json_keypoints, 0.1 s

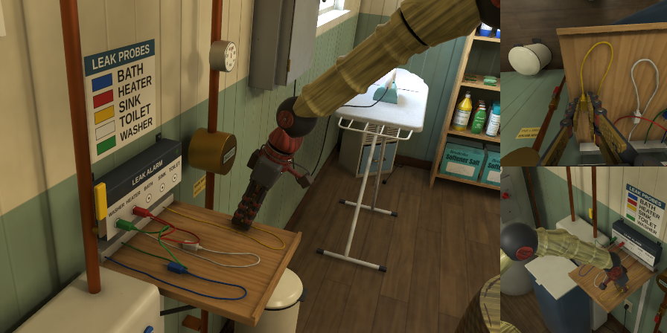R 653 -194 27, 33 -5 -94, 13 99 0, 14. Camera 456 694 589, 19 -88 -43, -97 -25 7
{"arm": {"points": [613.2, -188.4, 140.4, 650.3, -210.6, 27.2, 654.8, -177.1, 27.1]}}

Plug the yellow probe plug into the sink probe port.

{"arm": {"points": [618.2, -187.3, 166.5, 656.3, -202.6, 53.2, 658.9, -182.8, 53.2]}}
